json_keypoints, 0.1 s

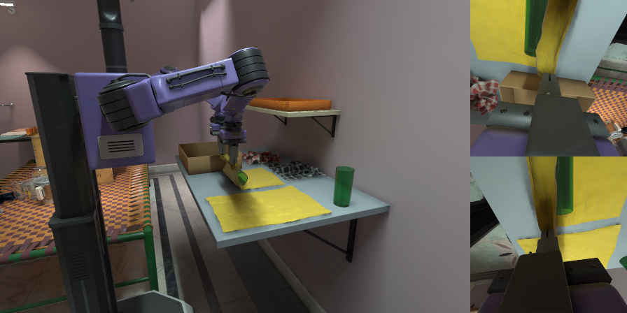R 428 3 917, 0 1 -100, 100 -5 0, 2. L 439 172 920, -1 0 -100, -100 5 0, 2. Base. Camera 82 -882 1191, 36 90 -26, 93 -37 -1
{"right": {"points": [427.8, 2.6, 1036.9, 416.6, 3.9, 916.9, 438.5, 2.7, 916.9]}, "left": {"points": [439.4, 172.5, 1040.4, 427.7, 172.8, 920.5, 449.8, 171.6, 920.4]}, "base": [0.0, 0.0, 0.000]}

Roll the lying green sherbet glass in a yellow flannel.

{"right": {"points": [460.4, -0.5, 1032.2, 450.7, 0.7, 912.2, 470.6, -0.4, 912.2]}, "left": {"points": [473.1, 170.1, 1035.6, 460.8, 170.4, 915.7, 484.8, 169.1, 915.6]}, "base": [-0.2, 0.0, 0.000]}
